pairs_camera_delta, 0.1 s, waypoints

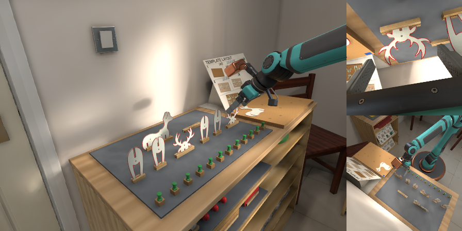R 269 -36 837, -39 58 72, -73 28 -62, 110. Base. Camera 377, -6 -93 -35

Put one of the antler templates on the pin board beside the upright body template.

position x=-5 y=+7 z=+10 rotation rx=-0.2 ry=-0.1 rz=-0.3 grip=+1 | base forward=+1 left=+0 turn_left=+0.0
